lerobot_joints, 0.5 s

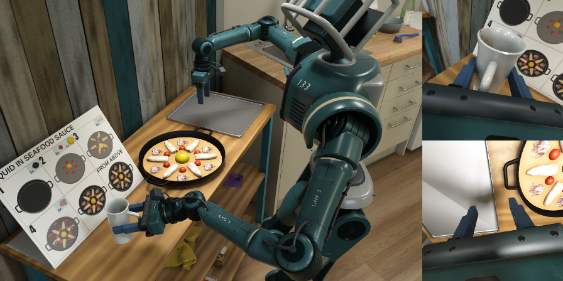R joints 97 71 -100 108 92 -87 56, 417 -353 155, -1 0 -100, 33 94 0, 57. L joints 36 54 -57 104 -16 -44 -96, 607 289 122, 97 3 -25, 4 -100 1, 56. Torso joints 443. Base. Camera 334 1002 871, 3 -83 -56, -100 -4 -1
{"right_j1.pos": 97.4, "right_j2.pos": 71.5, "right_j3.pos": -99.5, "right_j4.pos": 108.4, "right_j5.pos": 91.8, "right_j6.pos": -87.2, "right_j7.pos": 56.2, "right_grip.pos": 52, "left_j1.pos": 36.0, "left_j2.pos": 53.9, "left_j3.pos": -56.5, "left_j4.pos": 103.7, "left_j5.pos": -16.2, "left_j6.pos": -44.3, "left_j7.pos": -95.9, "left_grip.pos": 51, "t1.pos": 442.5, "forward.pos": 0.0, "left.pos": 0.0, "turn_left.pos": 0.0}

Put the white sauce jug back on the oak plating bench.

{"right_j1.pos": 97.4, "right_j2.pos": 71.5, "right_j3.pos": -99.5, "right_j4.pos": 108.4, "right_j5.pos": 91.8, "right_j6.pos": -87.2, "right_j7.pos": 56.2, "right_grip.pos": 52, "left_j1.pos": 32.4, "left_j2.pos": 51.3, "left_j3.pos": -53.9, "left_j4.pos": 90.6, "left_j5.pos": -24.8, "left_j6.pos": -36.7, "left_j7.pos": -88.1, "left_grip.pos": 42, "t1.pos": 442.6, "forward.pos": -0.1, "left.pos": 0.0, "turn_left.pos": 0.0}
